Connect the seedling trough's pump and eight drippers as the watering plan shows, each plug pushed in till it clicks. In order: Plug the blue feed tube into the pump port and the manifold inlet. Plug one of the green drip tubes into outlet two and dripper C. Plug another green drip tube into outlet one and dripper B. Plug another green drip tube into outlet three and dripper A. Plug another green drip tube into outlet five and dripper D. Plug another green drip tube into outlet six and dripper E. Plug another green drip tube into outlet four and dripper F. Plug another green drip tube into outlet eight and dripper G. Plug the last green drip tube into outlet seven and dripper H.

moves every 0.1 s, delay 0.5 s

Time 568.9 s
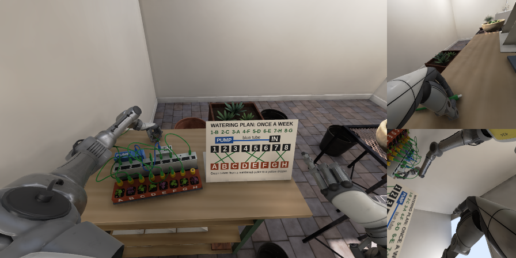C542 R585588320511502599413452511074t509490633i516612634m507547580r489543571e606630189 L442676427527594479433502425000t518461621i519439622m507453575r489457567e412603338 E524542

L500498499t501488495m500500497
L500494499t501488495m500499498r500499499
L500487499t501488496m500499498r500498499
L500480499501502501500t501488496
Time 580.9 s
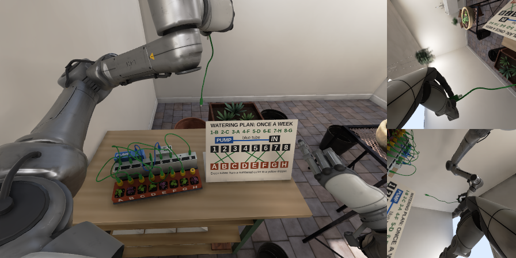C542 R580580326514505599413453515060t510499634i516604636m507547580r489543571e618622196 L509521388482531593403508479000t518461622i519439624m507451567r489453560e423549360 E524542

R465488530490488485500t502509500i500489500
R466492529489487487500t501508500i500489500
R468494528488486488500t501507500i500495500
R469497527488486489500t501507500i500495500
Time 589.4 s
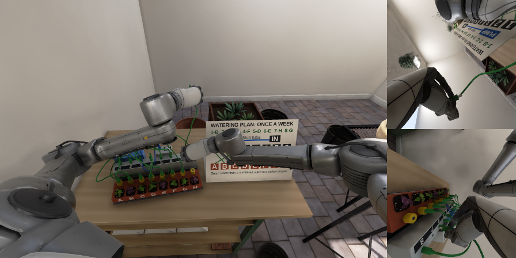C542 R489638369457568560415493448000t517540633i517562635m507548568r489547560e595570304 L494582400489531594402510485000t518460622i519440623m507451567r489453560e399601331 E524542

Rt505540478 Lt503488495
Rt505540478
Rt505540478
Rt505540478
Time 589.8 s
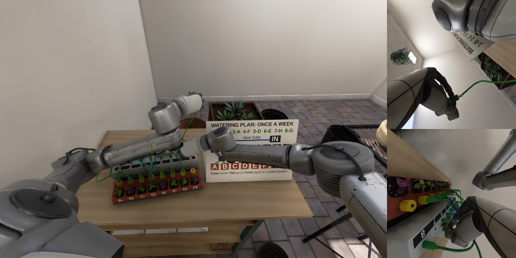C542 R483643377458568560415493448000t517540633i517562635m507548568r489547560e584576307 L494589401482531593403508479000t518460622i521439623m507451567r489453560e403608328 E524542

R500499499t505540478
R501499500t505540478
Rt505540478
Rt505540478
Rt505540478
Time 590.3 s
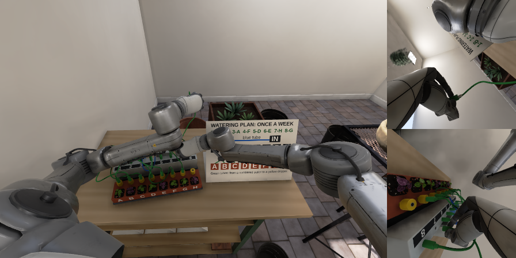C542 R483643378458568560415493448000t517540633i518562635m507548568r489547560e583576307 L494589402482531593403508479000t518461622i519439623m507451567r489453559e403608328 E524542

Rt505540478
Rt505540478
R500500499t505540478
R500503499t505540478
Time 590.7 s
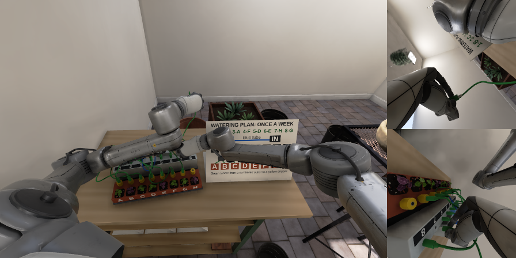C542 R483643378458568560415493448000t517540633i518562635m507548568r489547560e582576307 L494589402482531593403508479000t518461622i519439623m507451567r489453559e403608328 E524542

R500505498t505540478
R500505498t505540478
R500504499t505540478
R500503499t505540478
R500503498t505540478
R500504498t505540478
Rt505540478
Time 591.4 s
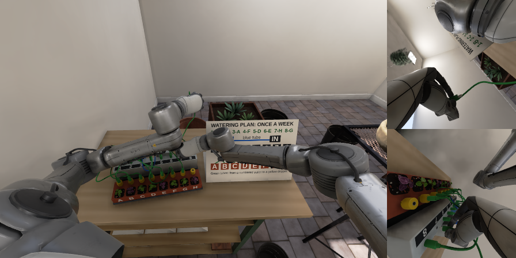C542 R483644378458568560415493448000t517540633i518562635m507548568r489547560e582577307 L494589402482531593403508479000t518461622i519439623m507451567r489453559e403608328 E524542

R500502498t505540478
Rt505540478
Rt505540478
Rt505540478
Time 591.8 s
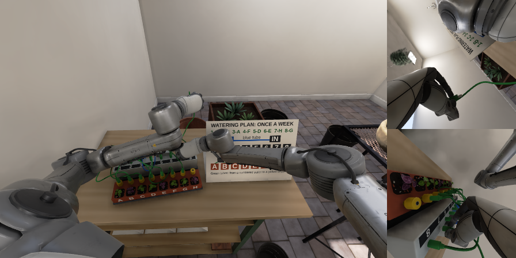C542 R483646378458568560415493448000t517540633i518562635m507548568r489547560e581579307 L494589402482531593403508479000t518461622i519439623m507451567r489453559e403608328 E524542

R500501499t505540478
R500503499t505540478
R500505499t505540478
R500506499t505540478 Li502511495m500500501r500500501
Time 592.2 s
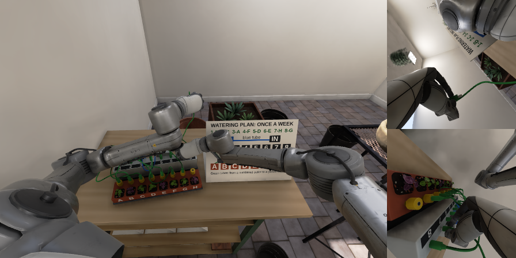C542 R483647378458567561415493448000t517540633i518562635m507548568r489547560e581579307 L494589402482531593403508479000t518461622i519439623m507451567r489453559e403608328 E524542

R500507499t505540478
R500509499t505540478
R500509499t505540478
Rt505540478
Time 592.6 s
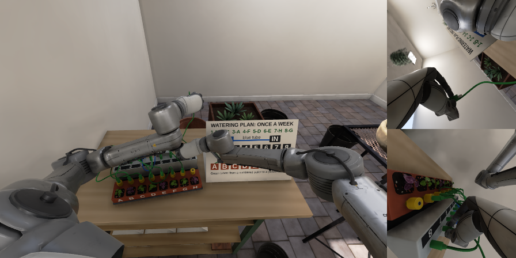C542 R483647378458567561415493448000t517540633i518562635m507548568r489547560e581580307 L494589402482531593403508479000t518461622i519439623m507451567r489453559e403608328 E524542

Rt505540478
Rt505540478
Rt505540478
R500504499t504536481i507463479m500500501r500499501
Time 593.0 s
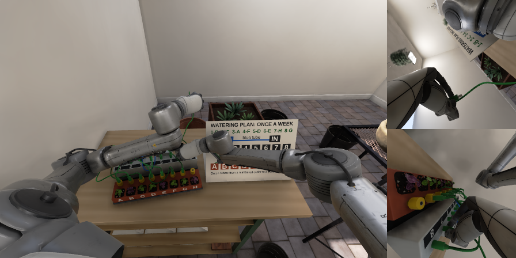C542 R483649379458567561415493448000t517540633i518562635m507548568r489547560e580581307 L494589402482531593403508479000t518461622i519439623m507451567r489453560e403608329 E524542

R500503499t501519492i503480491m500499505r500498505
R500502499t499497500i500502499m500499511r500497509
R500500499t498490501i499510501m499500507r500499507
Rt498489501i499511501m499500503r500499506
R500498499t498490501i499509501m500500502
Rt499496500i499503500m500499504
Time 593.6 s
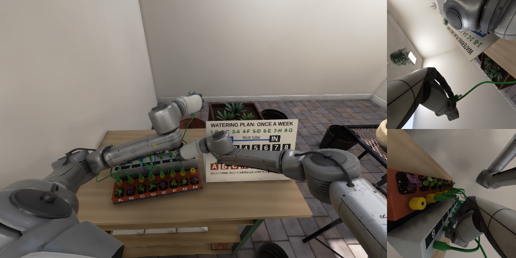C542 R483649379458567561415493448000t517540633i518562635m507548568r489546561e580581307 L494589402482531593403508479000t518461622i519439623m507451567r489453560e403608329 E524542

Rm500500502
R506497496i500499500m500500502 L501500498
R513493492 L501501498500499500500
R523487486t499497501 L501503495500498501500
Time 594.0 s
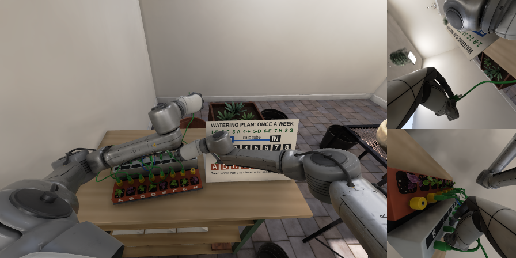C542 R483649378458568560415493448012t515531634i517571636m507547576r489544570e580581306 L494589402482531593403508479000t518461622i519439623m507451567r489453560e403608328 E524542

R532482481 L502506492500497501500
R538479476 L502512488500496501500
R541477474t500499500 L501517484500495501500
R542476473t500501500 L501522481500494501500
